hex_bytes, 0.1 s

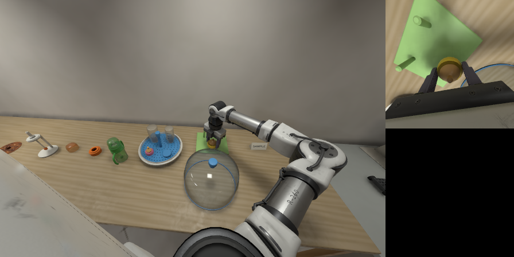R 113 539 497, 0 100 1, 68 0 -73, 57. Base. Head 26 41. Camera 593, 0 65 76, 100 0 0

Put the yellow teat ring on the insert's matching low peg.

7857AC7D780280071A845800800800800800
